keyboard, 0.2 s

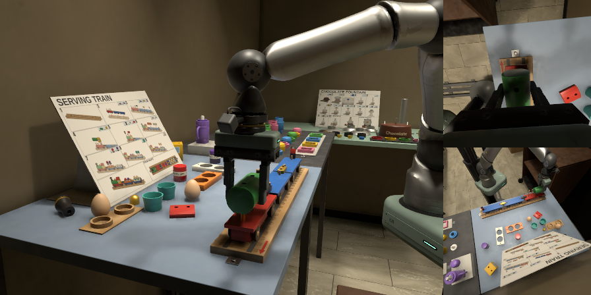R 47 216 608, 0 100 -1, -94 0 35, 52. Camera 318, 0 20 98, 100 -1 0

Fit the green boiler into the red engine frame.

> f5 x9
